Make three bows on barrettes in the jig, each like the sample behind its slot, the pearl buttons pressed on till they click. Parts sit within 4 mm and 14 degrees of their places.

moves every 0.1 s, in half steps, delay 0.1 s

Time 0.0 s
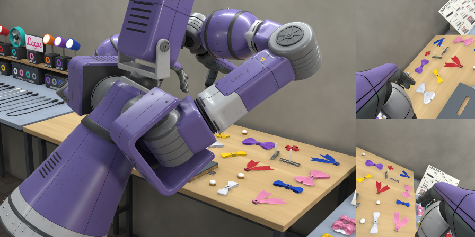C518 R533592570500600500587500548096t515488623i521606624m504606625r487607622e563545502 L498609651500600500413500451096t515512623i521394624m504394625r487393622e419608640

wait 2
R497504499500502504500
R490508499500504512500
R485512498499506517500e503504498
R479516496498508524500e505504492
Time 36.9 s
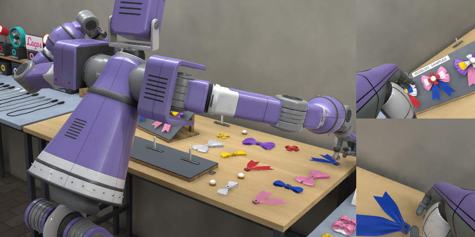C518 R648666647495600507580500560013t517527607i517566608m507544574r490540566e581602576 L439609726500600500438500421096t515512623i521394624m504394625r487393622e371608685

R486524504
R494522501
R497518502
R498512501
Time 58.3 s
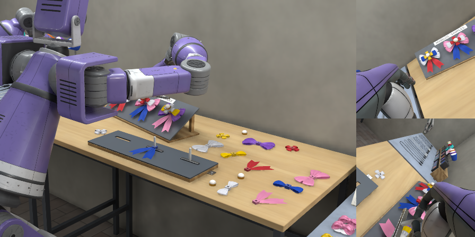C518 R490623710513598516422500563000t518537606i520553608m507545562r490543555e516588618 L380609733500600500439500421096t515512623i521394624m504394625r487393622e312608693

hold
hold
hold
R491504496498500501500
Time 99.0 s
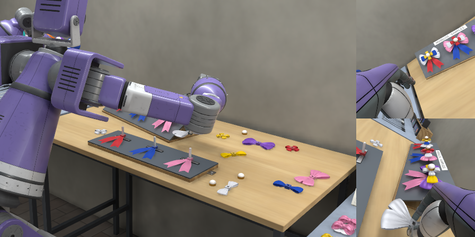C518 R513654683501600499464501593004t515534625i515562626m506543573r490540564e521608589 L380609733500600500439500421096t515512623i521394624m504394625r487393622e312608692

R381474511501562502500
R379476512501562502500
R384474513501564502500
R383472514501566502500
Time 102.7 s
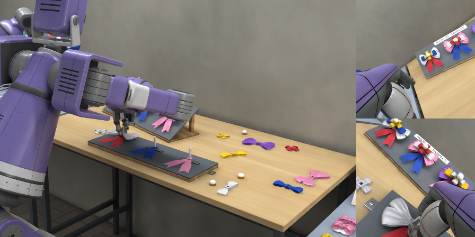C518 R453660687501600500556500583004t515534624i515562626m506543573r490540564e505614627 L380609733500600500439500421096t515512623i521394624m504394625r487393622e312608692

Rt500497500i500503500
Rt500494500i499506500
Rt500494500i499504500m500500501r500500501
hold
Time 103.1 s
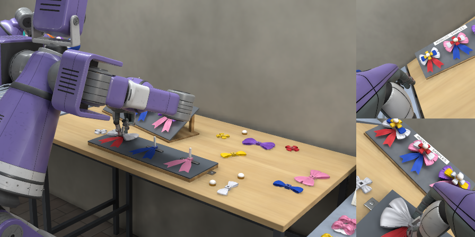C518 R453660687501600500556500583009t515531624i515565626m506544573r490540564e505614627 L380609733500600500439500421096t515512623i521394624m504394625r487393622e312608692

hold
Rm500500501r500500501
hold
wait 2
R500486500
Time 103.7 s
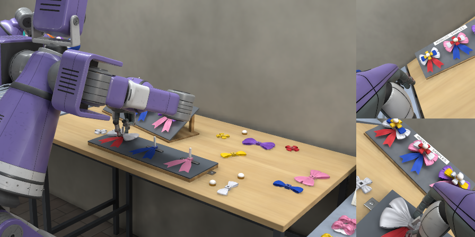C518 R453660687501600500556500583014t515526624i515568626m506543574r490540566e505614627 L380609733500600500439500421096t515512623i521394624m504394625r487393622e312608692

R500472500t500501500i500499499
R503456498e507472508
R514446496
R538454486
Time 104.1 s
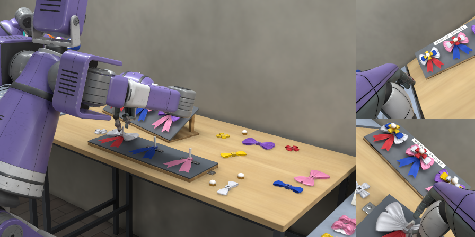C518 R455651686501600500556499583013t515527624i515566625m506544574r490540566e506609628 L380609733500600500438500421096t515512623i521394624m504394625r487393622e312609693

R564472475
R592490466500502500500e554482411
R606502459e555482390
R613508455498502501500e546484379
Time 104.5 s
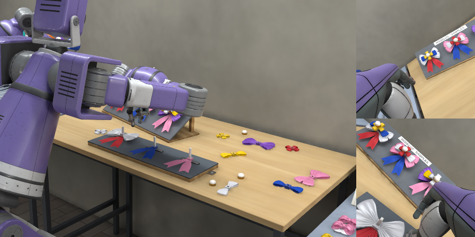C518 R470647681501600500557499582013t515527624i515566625m506544574r490540566e514606617 L380609733500600500439500421096t515512623i521394624m504394625r487393622e312609692

R615510454e535484376
R616510452500502500500e524482376
R613510448e512480381
R612508446500504500500e504480386
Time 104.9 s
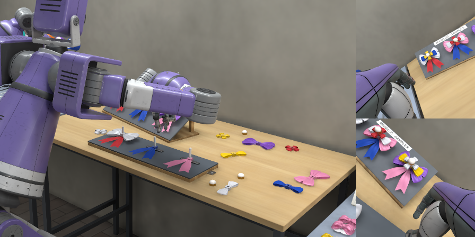C518 R494649671500600500558500582013t515527624i515566625m506544574r490540566e522602591 L380609733500600500439500421096t515512623i521394624m504394625r487393622e312609692

R611508445e494480394
R609508441e489476400
R604508440502502499500
R606508436
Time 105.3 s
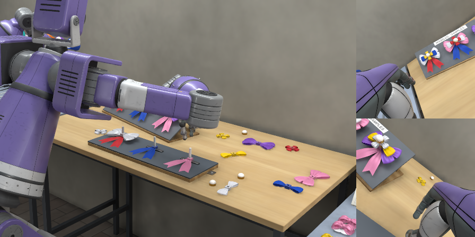C518 R520651657500600500559500581013t515527624i515566625m506544574r490540566e520597563 L380609733500600500438500421096t515512623i521394624m504394625r487393622e312609692

R604508433500502500500
R601508432
R600510430500502500500
R598510430
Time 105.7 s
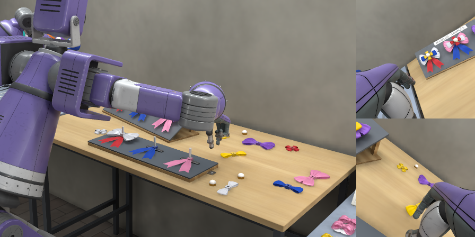C518 R542653642500600500560500580013t515527624i515566625m506544574r490540566e515593549 L380609733500600500439500421096t515512623i521394624m504394625r487393622e312609693

R598510427499504498500
R596508426
R598510422500502500500
R598510422500502500500
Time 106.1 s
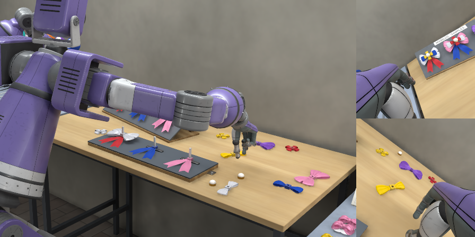C518 R563655626500600500562500579013t515527624i515566625m506544574r490540566e512591544 L380609733500600500439500421096t515512623i521394624m504394625r487393622e312609693

R596510423
R595512424499502498500
R594512427
R587510431500502500500
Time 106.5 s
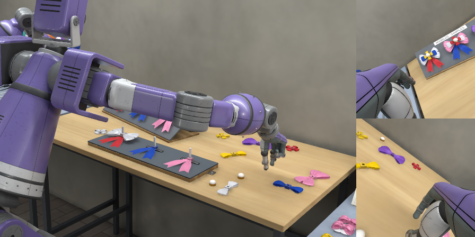C518 R581657612500600500563500578013t515527624i515566625m506544574r490540566e513592544 L380609733500600500439500421096t515512623i521394624m504394625r487393622e312609693

R576508440500502500500e516510535
R556506457499502498500
R536502474
R514504489
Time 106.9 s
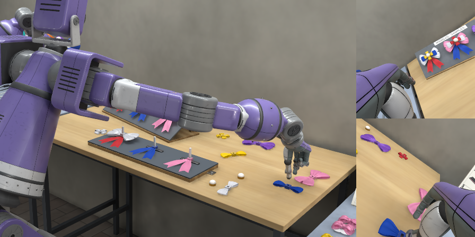C518 R596659601500600500564500577013t515527624i515566625m506544574r490540566e516595552 L380609733500600500439500421096t515512623i521394624m504394625r487393622e312608692

R504500495
hold
hold
R493508500
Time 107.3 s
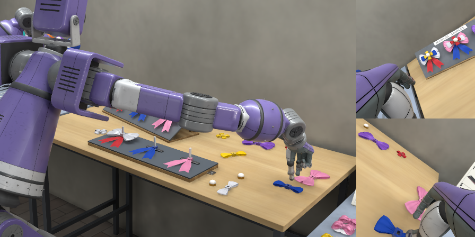C518 R597659600500600500564500577013t515527624i515566625m506544574r490540566e517595552 L380609733500600500439500421096t515512623i521394624m504394625r487393622e312608692

R485514498
R481520495500498500500
R482524497
R487526498
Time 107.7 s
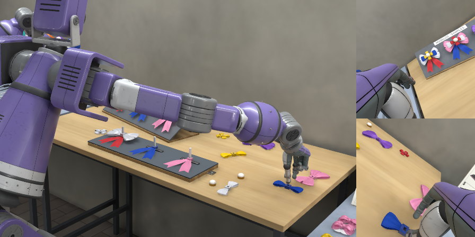C518 R593663599500600500563500578013t515527624i515566625m506544574r490540566e515595549 L380609733500600500439500421096t515512623i521394624m504394625r487393622e312608692

R493522500
R497520499
R500514500
R500506500
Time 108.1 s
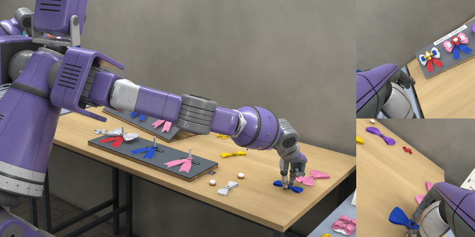C518 R592667599500600500563500578013t515527624i515566625m506544574r490540566e515596549 L380609733500600500439500421096t515512623i521394624m504394625r487393622e312608692

R500502500
hold
Rt500503500i500499500
Rt500505500i500497500
hold
Rt500505500i500497500
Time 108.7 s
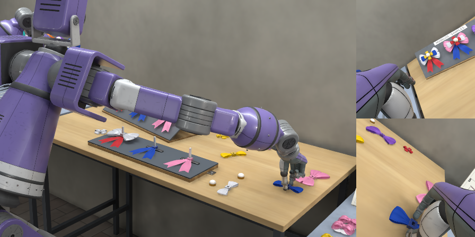C518 R592667599500600500563500578009t515530624i515565625m506544574r490540566e515596550 L380609733500600500439500421096t515512623i521394624m504394625r487393622e312608692

Rt500504500i500496500
Rt500504500
Rt500505500i500496501
Rt500501499i500500499
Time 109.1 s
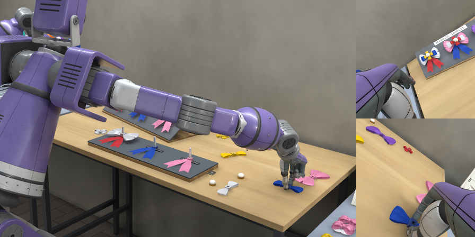C518 R592667599500600500563500578005t515533625i515562625m506544574r490540566e515596550 L380609733500600500439500421096t515512623i521394624m504394625r487393622e312608692

Rt500501499i500500499m500500499r500500499
hold
Rm500500498
Rr500500499
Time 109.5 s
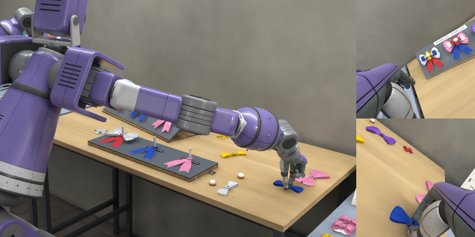C518 R592667599500600500563500578005t515533624i515562625m506544574r490540565e515596550 L380609733500600500439500421096t515512623i521394624m504394625r487393622e312608692

hold
hold
R500488500
R497476502
R484468512
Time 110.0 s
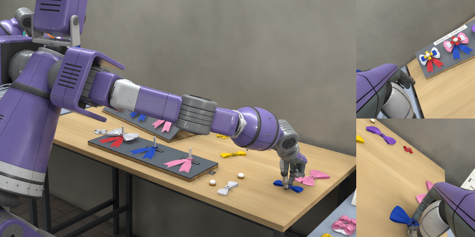C518 R592667599500600500563500578005t515533624i515562625m507544573r490540564e515596549 L380609733500600500439500421096t515512623i521394624m504394625r487393622e312608692

R469468526
R447474544
R427480558
R416484567
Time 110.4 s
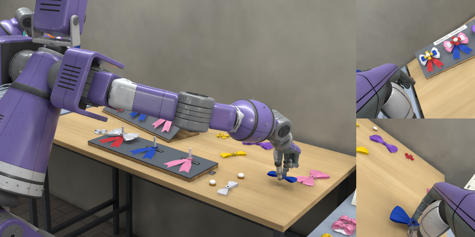C518 R585660605500600500563500578005t515533624i515562625m507544572r490540564e513592545 L380609733500600500439500421096t515512623i521394624m504394625r487393622e312608692

R411484572
R409486573
R409484573
R406486573501498502500
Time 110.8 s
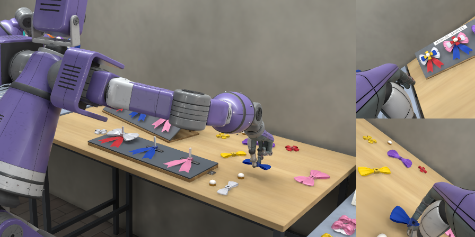C518 R567657619501600500563500578005t515533624i515562625m507544572r490540564e511590541 L380609733500600500439500421096t515512623i521394624m504394625r487393622e312608692

R405486576
R404486574
R408486572
R405486571e524512548
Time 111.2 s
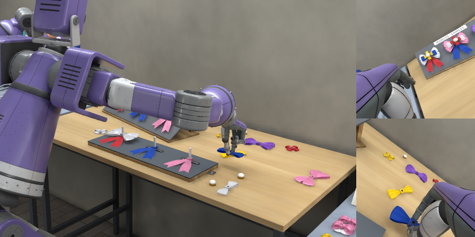C518 R547654635500600500562500578005t515533624i515562625m507544572r490540564e513592544 L380609733500600500439500421096t515512623i521394624m504394625r487393622e312608692

R407486570
R402484570
R400488567
R400488567
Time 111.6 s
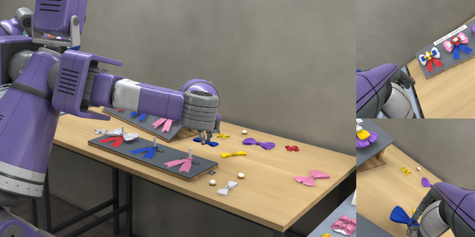C518 R527651650500600500562500578005t515533624i515562625m507544572r490540564e518595555 L380609733500600500439500421096t515512623i521394624m504394625r487393622e312608692

R401488564e519520598
R399486561e514514606
R398486559e507514612
R395486558e498516620
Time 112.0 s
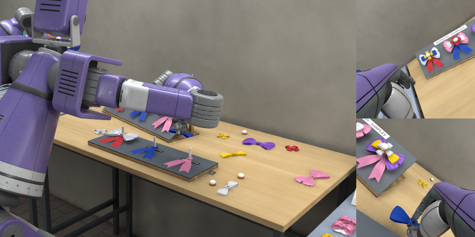C518 R505648664500600500563500578005t515533624i515562625m507544572r490540564e522599575 L380609733500600500439500421096t515512623i521394624m504394625r487393622e312608692

R397486555e487514622
R395486554e477514626
R393486555e465510628
R394486552498498501500e455506623
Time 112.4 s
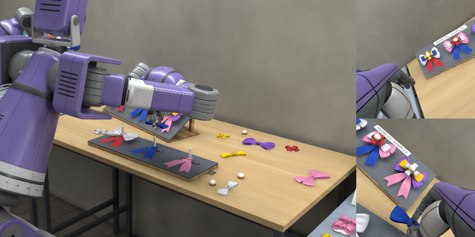C518 R480644677500600500562500578005t515533624i515562625m507544572r490540564e518603609 L380609733500600500439500421096t515512623i521394624m504394625r487393622e312608692

R401486548e448502611
R417492541e451494590
R437498531e462480565
R464508517e478482537
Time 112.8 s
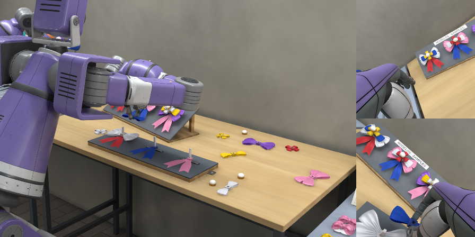C518 R460642687500600499562500578005t515533624i515562625m507544572r490540564e508601629 L380609733500600500439500421096t515512623i521394624m504394625r487393622e312608692

R484518508
R497514502
hold
hold
